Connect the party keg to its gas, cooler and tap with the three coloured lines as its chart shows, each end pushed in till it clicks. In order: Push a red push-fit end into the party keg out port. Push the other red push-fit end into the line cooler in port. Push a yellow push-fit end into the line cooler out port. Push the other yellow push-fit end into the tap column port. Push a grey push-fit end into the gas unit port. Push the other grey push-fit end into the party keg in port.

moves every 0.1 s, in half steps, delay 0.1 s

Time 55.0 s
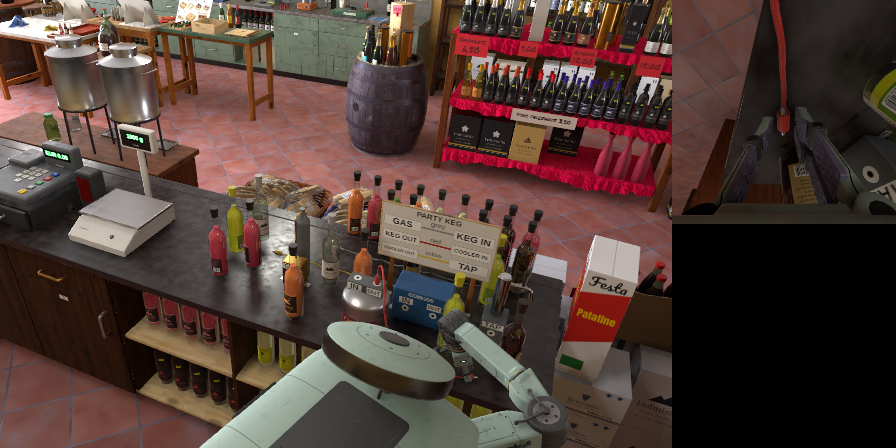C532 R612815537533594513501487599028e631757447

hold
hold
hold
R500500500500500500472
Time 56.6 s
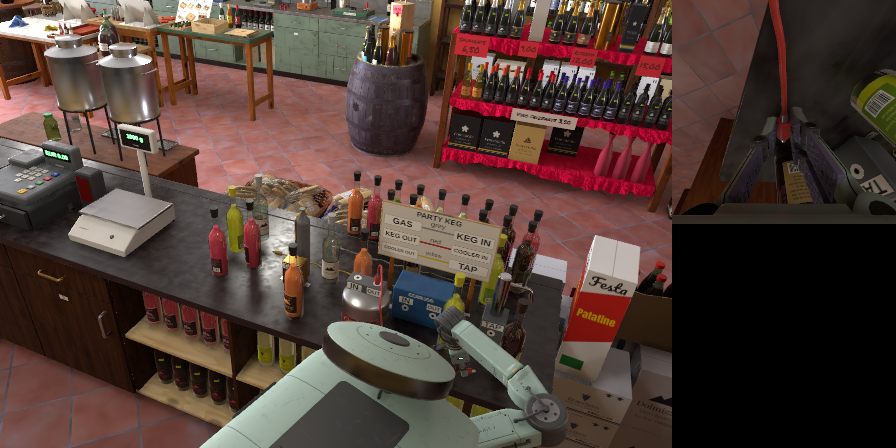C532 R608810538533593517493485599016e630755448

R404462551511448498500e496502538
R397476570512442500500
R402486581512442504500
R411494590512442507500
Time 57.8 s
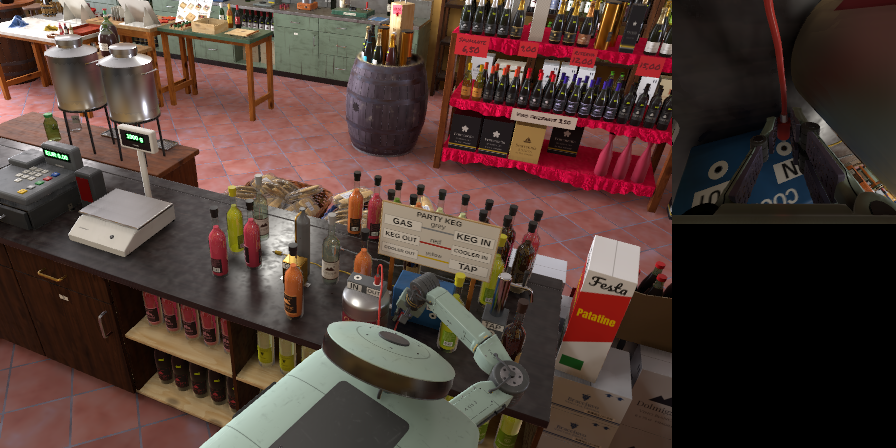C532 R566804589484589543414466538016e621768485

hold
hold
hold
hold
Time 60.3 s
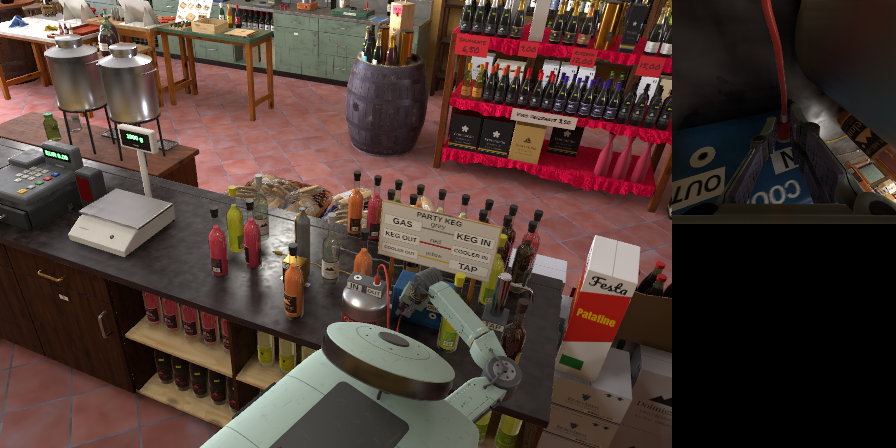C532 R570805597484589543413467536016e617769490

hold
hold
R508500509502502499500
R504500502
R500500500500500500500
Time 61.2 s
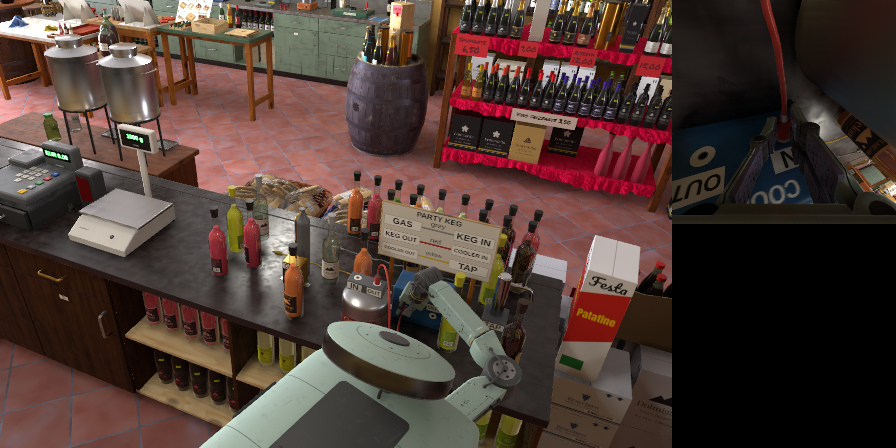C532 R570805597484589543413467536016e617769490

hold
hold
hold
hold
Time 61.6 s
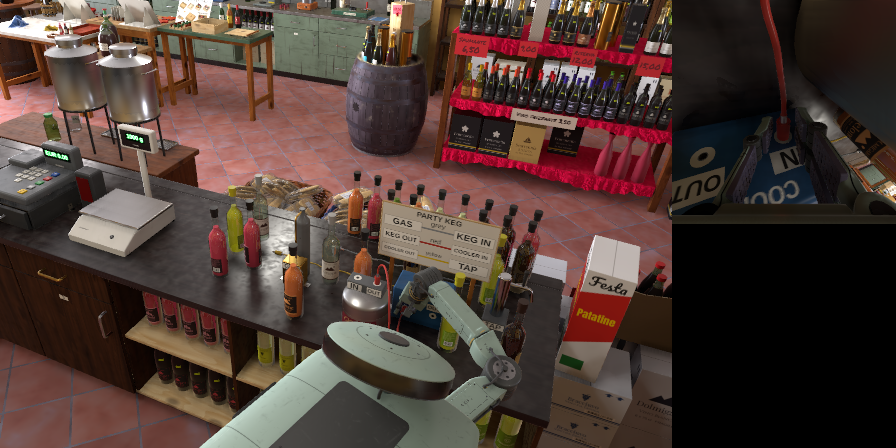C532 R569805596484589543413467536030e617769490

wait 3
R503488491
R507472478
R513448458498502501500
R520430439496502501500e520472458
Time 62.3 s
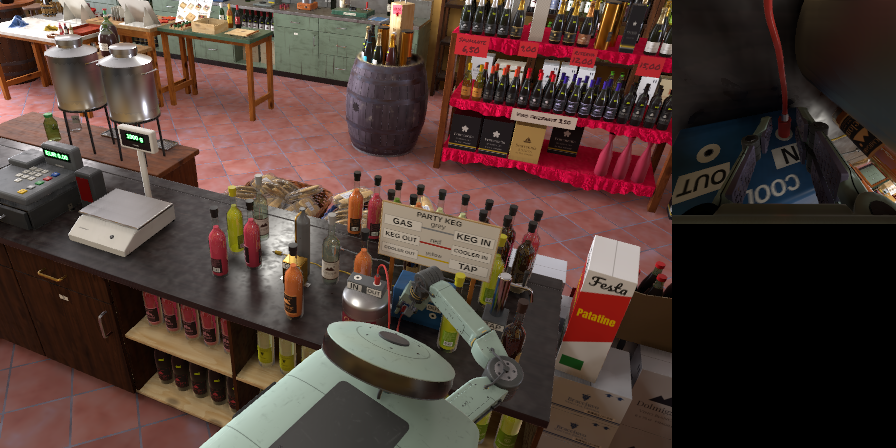C532 R570802594484589543413467536030e618767489

R527420425494504502500e522468450
R535418415492506503504
R541424409489510505500
R547426404487512506500
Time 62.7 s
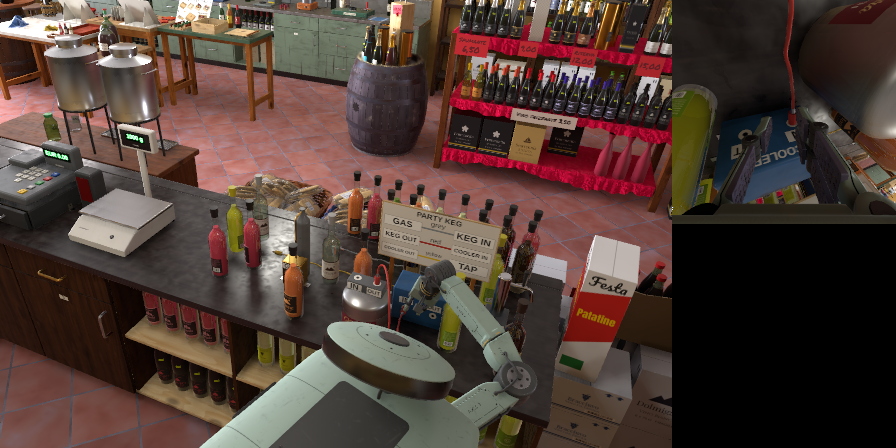C532 R576786580484590540414467539031e623761478

R551430402487514506500
R555434402487518506500
R561438403486520507500
R563442406486524507500
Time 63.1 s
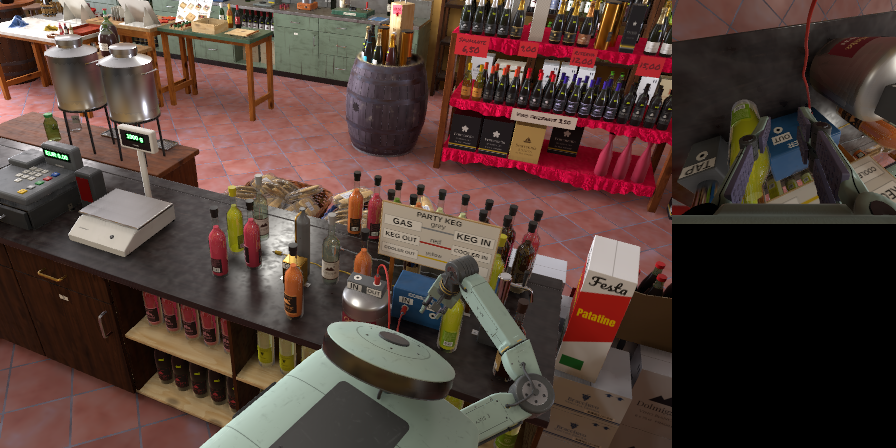C532 R586772559485592535420467551034e627754463

R568446407486526507500
R573446407487530509500
R578450411488534510500
R583452415488538510500
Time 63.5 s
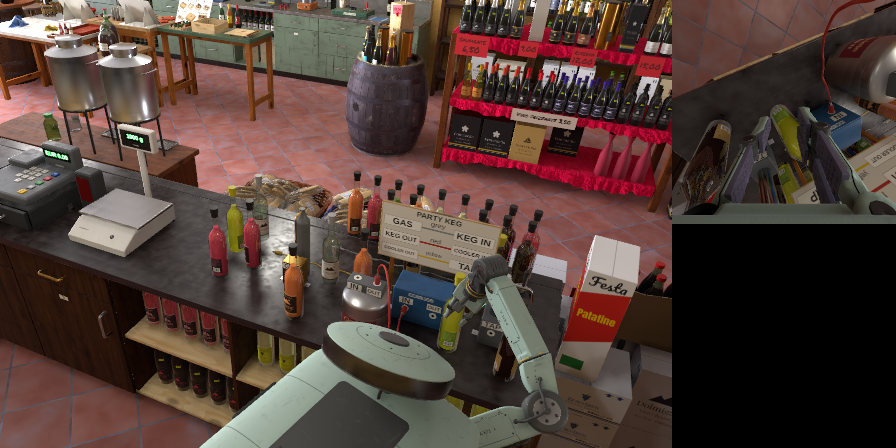C532 R600760540485594530433468567034e628750447

R589454417488542510500
R591456421490548511500
R596458427493552512500
R603458430494556513500
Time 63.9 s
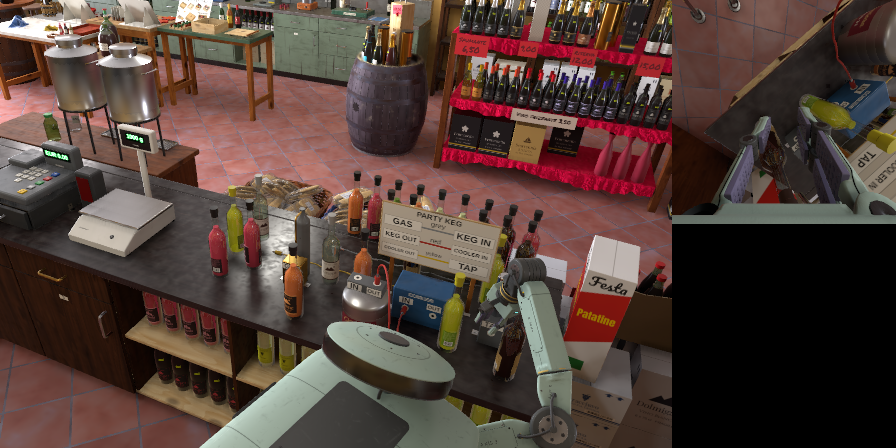C532 R617750523486595528459469586034e627746433

R606460440497558517500
R609464447498564518500
R613466457502568521500
R617466464504572521500
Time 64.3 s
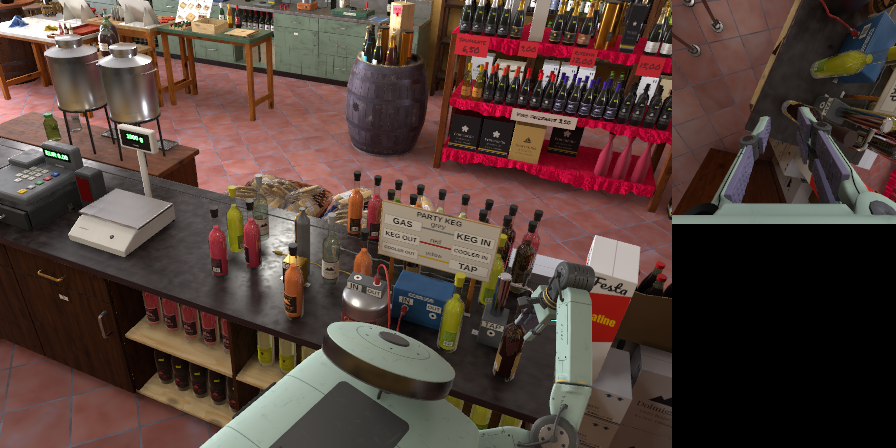C532 R639742510487594531502469595034e624742425

R615470475506572524500
R604474484508568523500
R579482493508552519500
R551488498505532511500
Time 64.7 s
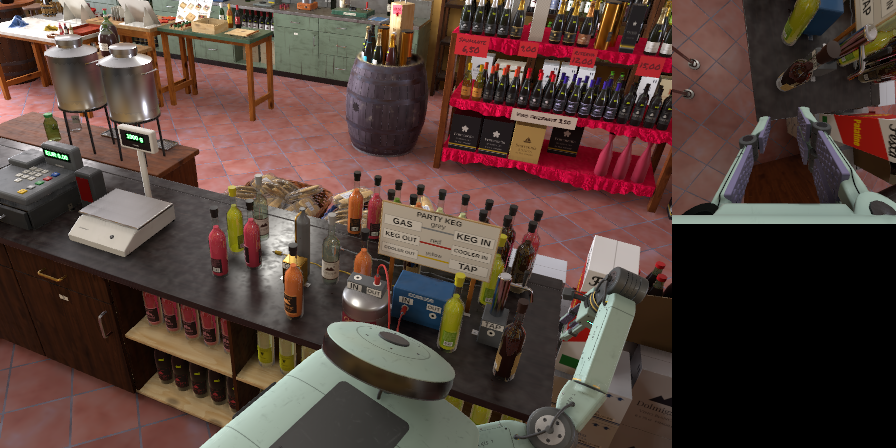C532 R662735504488590541553470580034e622737427

R526494502503516505500
hold
hold
hold
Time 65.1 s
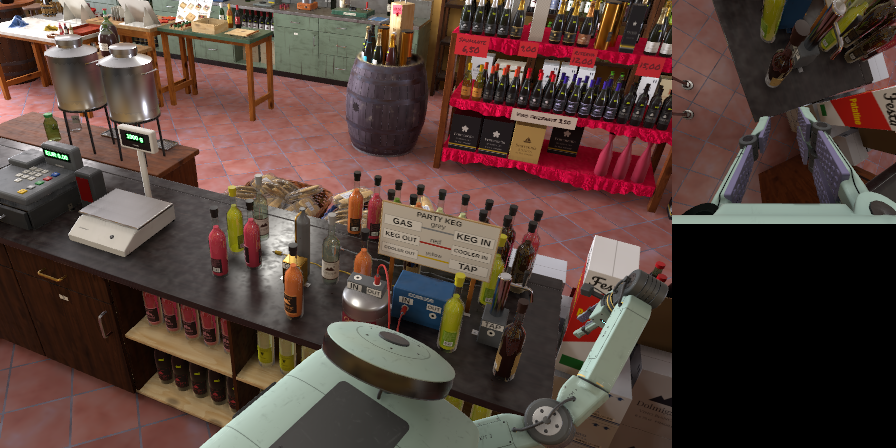C532 R669733503490589545566472570034e622736431

hold
B500502500
B500504501
R500500500 B501506501
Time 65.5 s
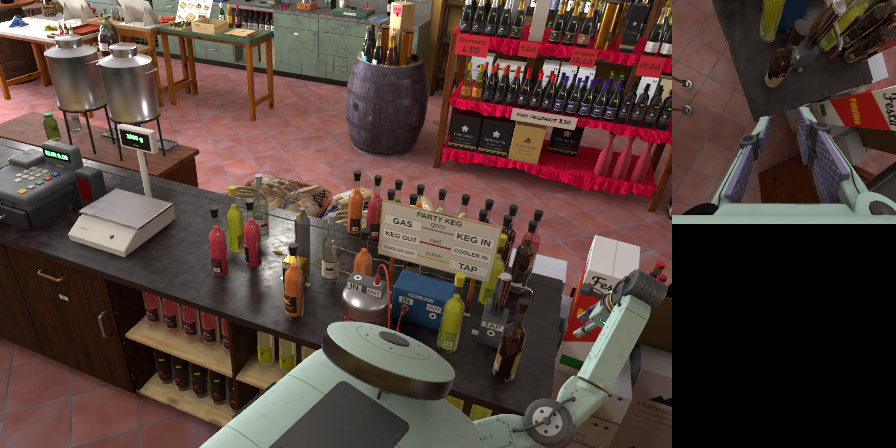C532 R669733504490589545565472570034e622736430

B501508501
B501510501
B501512502
B501514503
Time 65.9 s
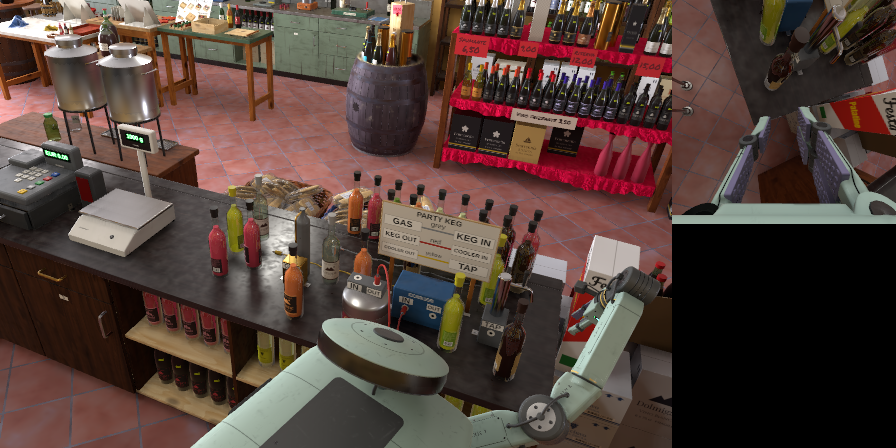C532 R666733507490589545565472570034e619736433

B501516503
B502517503
B502519503
B502521504
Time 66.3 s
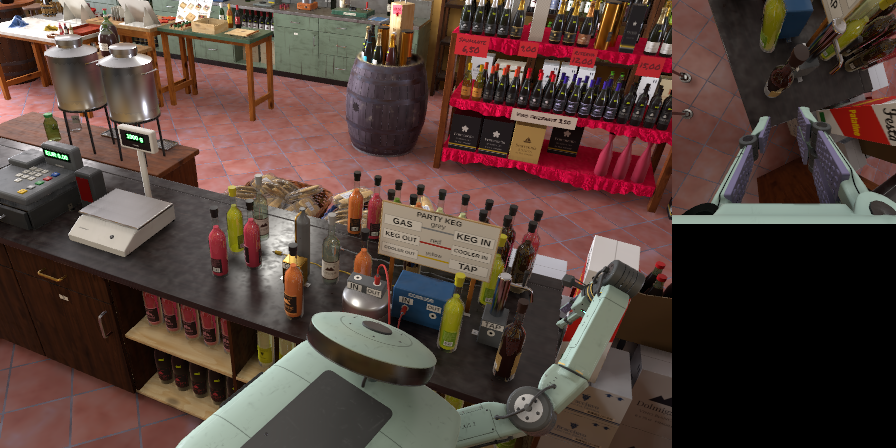C532 R660733513489589545565472571034e615736439

B502523504
B503525504
B503527504
B503528505
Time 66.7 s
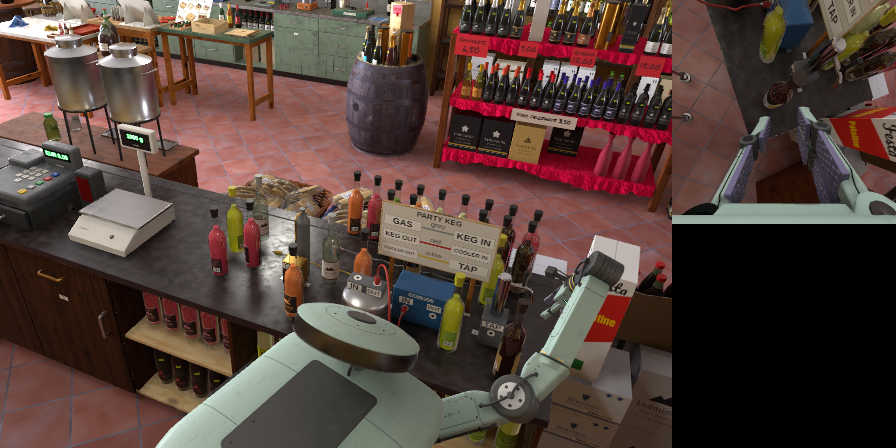C532 R652733522489589545564472572034e608736447

B503530505
B503532505
B503533506
B503534506
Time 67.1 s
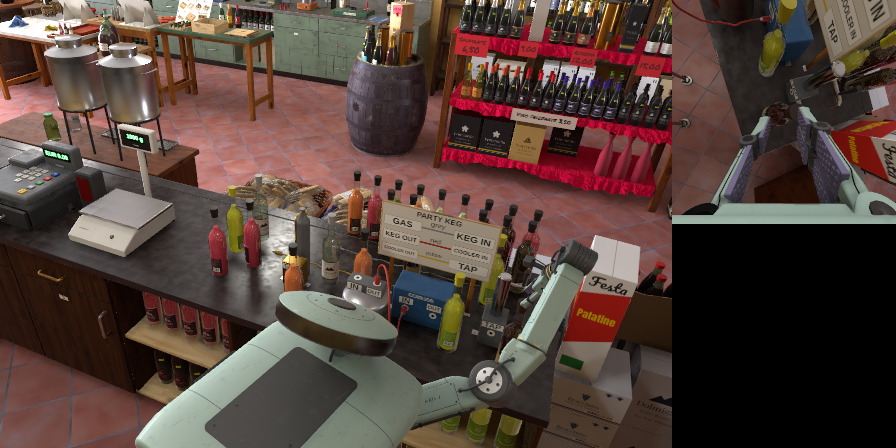C532 R641733533488589545563472573034e598736457

B503536506
B503537506
B504539507
B504539507
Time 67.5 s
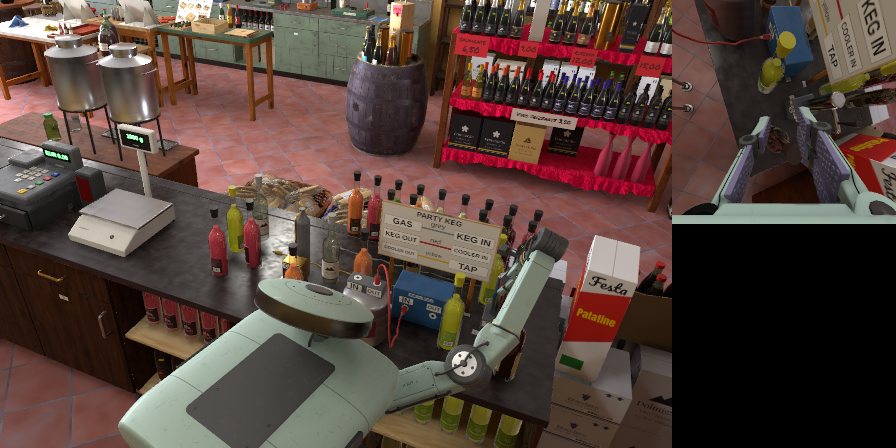C532 R628733546487589545561472574034e586736469

B504541507
B504542507
B504543507
B504544507
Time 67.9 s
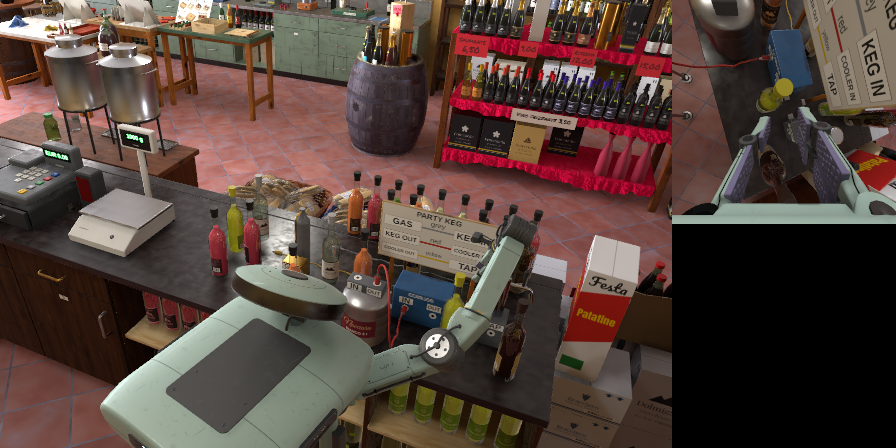C532 R613733561486589544560472575034e573736483

B504544508
B504546508
B504546508
B505547508
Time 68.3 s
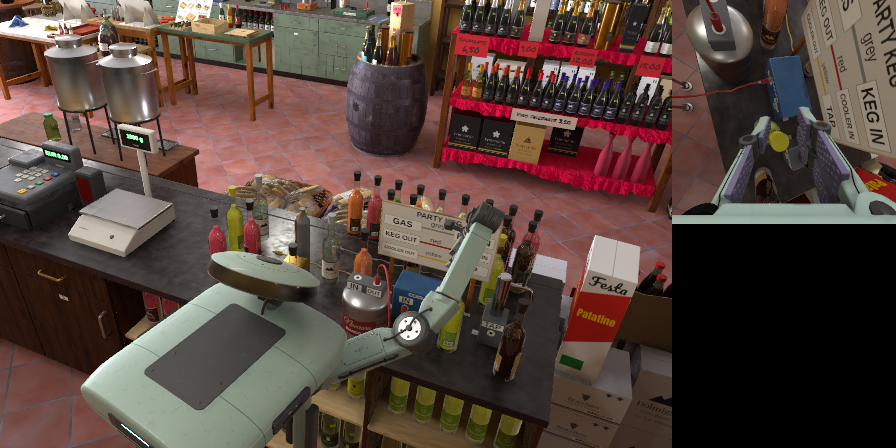C532 R596733577486589544558472576034e558736498

B505547508
B505548508
B504548508
B504548508
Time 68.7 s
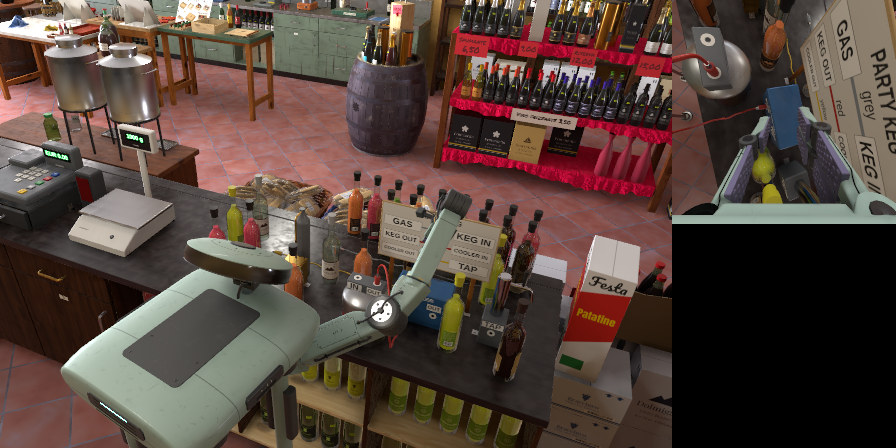C532 R577733594484589544556472578034e541736513

B504547508
B505548508
B505548508
B504548508
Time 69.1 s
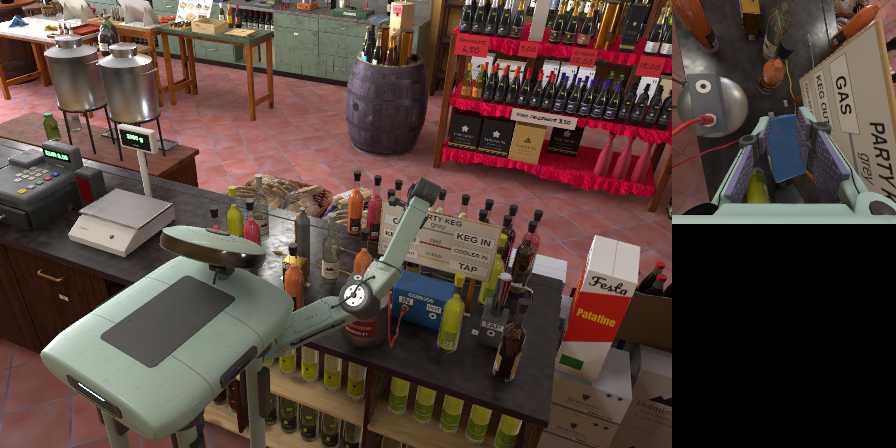C532 R558733610483589543554472579034e524736528

B504549508
B504547508
B505548508
B505547508
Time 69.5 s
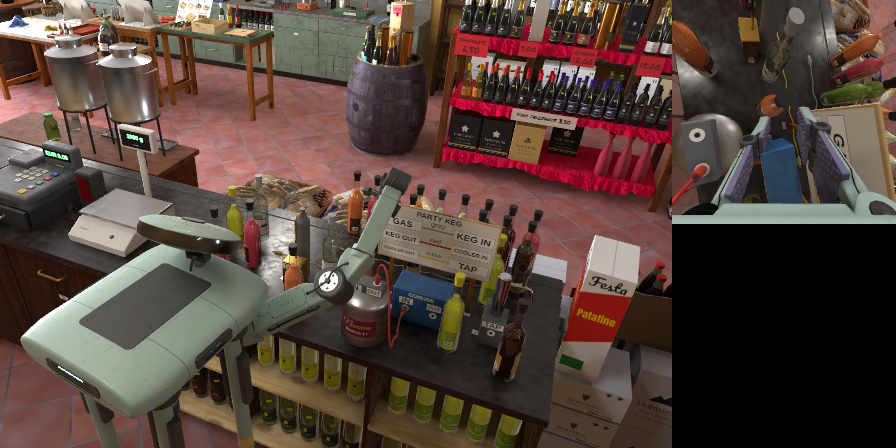C532 R539733625482589543553472580034e507736543

B505547508
B504546508
B504545508
B504544508
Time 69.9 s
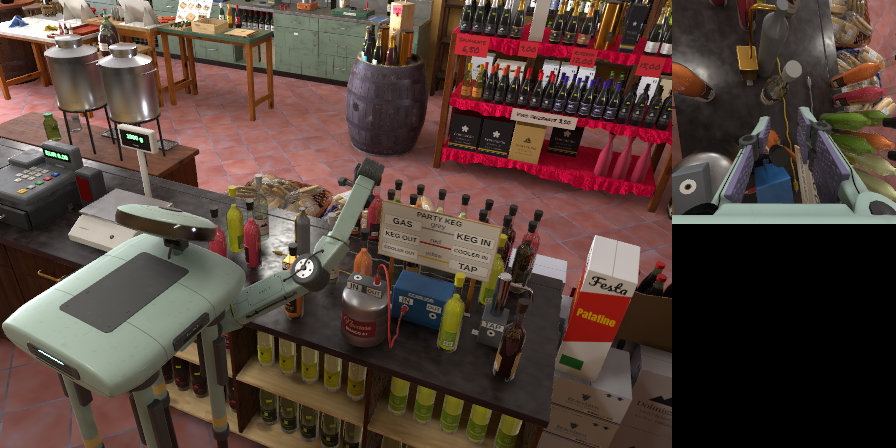C532 R519733640481589542551472581034e489736558

B504544508
B504543507
B504542507
B504541507
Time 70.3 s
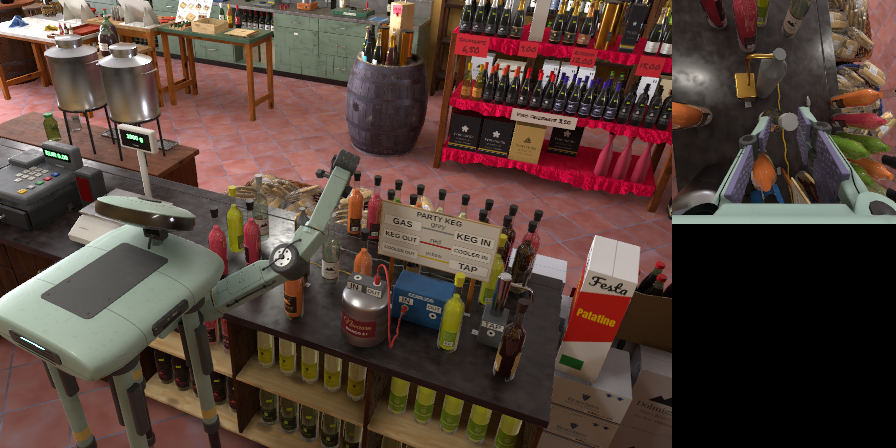C532 R501733653481589542549472583034e472736570

B504541507
B504540506
B503538506
B503536506
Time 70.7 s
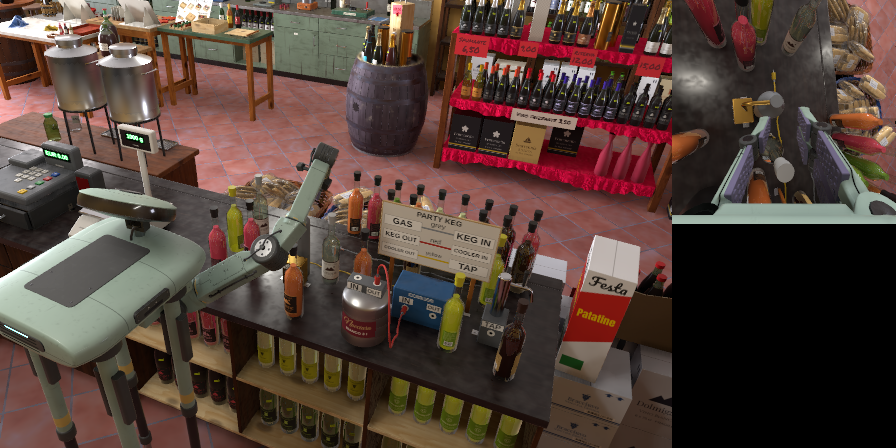C532 R484733665480589542547472583034e457736582

B503534506
B503533506
B503533506
B503531505
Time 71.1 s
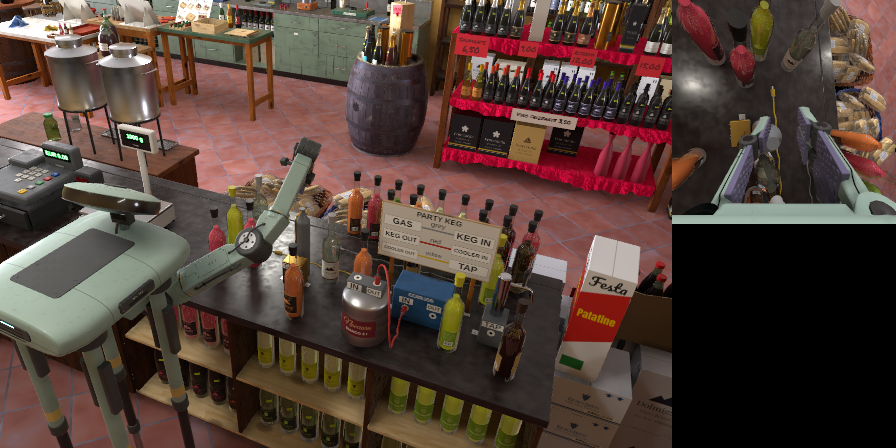C532 R469733675479589541546472584034e443736591

B503529505
B503527505
B503526505
B502524504
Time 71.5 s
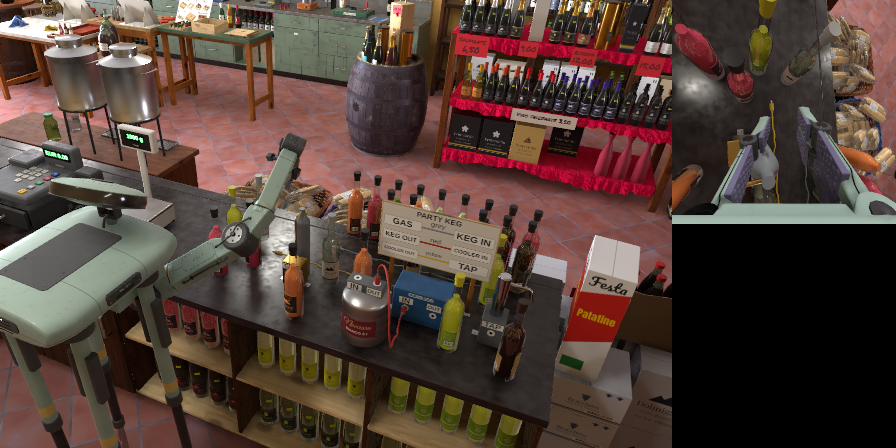C532 R457733683478589541544472585034e432736599

B502522503
B502520503
B502519503
B502517503
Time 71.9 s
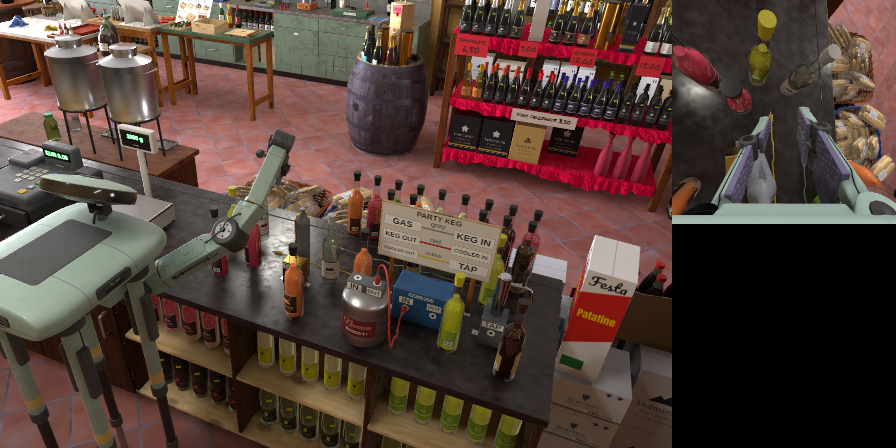C532 R447733689478589541544472585034e423736605

B501515503
B501512502
B501510502
B501509501
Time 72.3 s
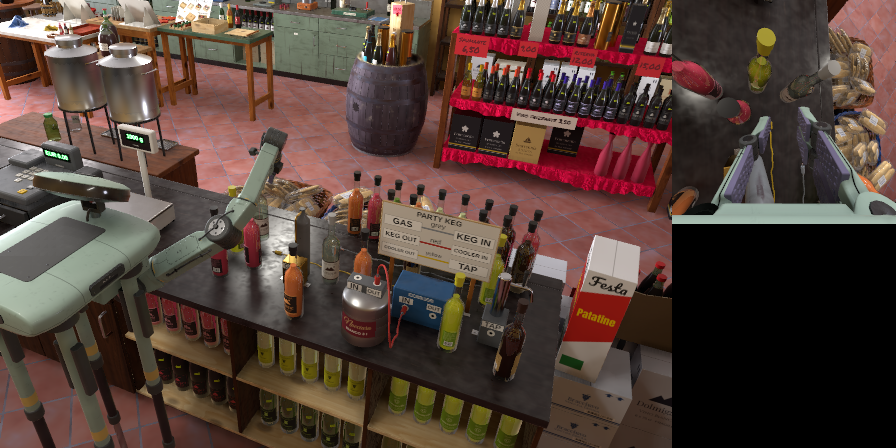C532 R441733693478589541543472586034e417736609

B501507501
B501505501
hold
hold
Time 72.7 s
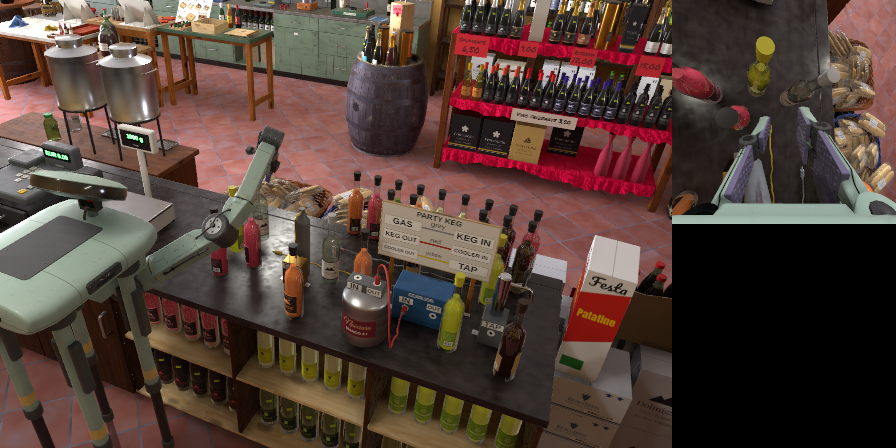C532 R438733695478589541543472586034e414736611

hold
hold
hold
R501514502496500501503
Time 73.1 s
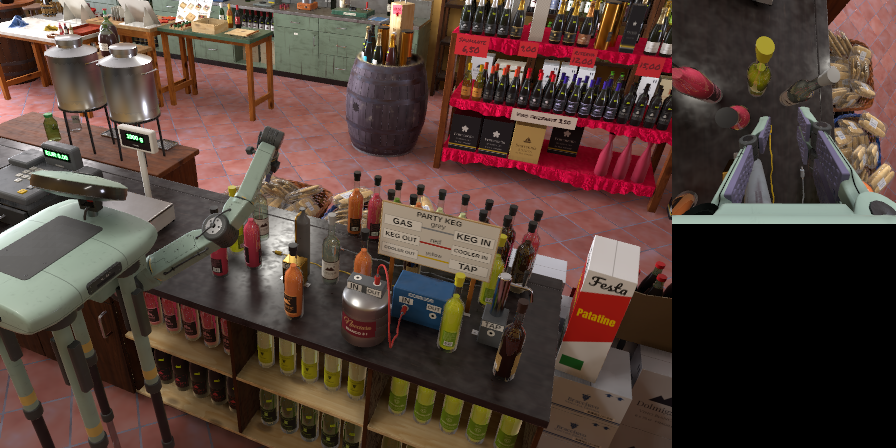C532 R438733695478589541543472586034e414736611

R502530501492502502500
R506560507487504504500
R511582507482504503500
R517602509478504502500
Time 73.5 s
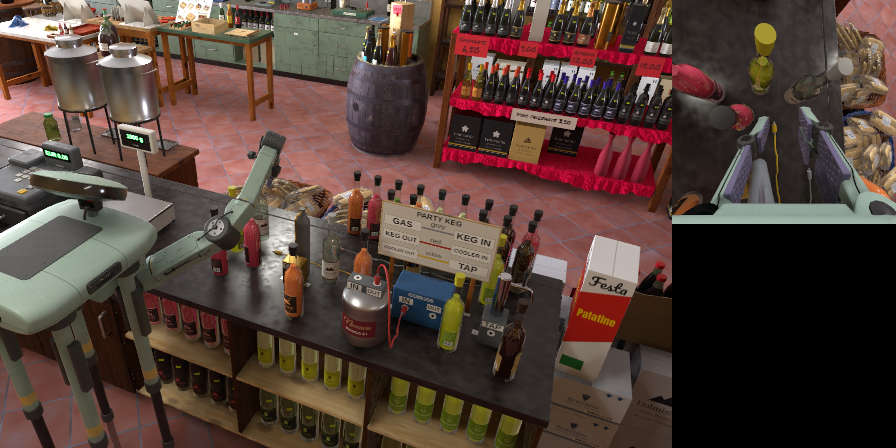C532 R439742696477591535545478587037e415739612

R522606510478502502500
R528608510477500501500
R533606511477498499500
R536604510478496496500
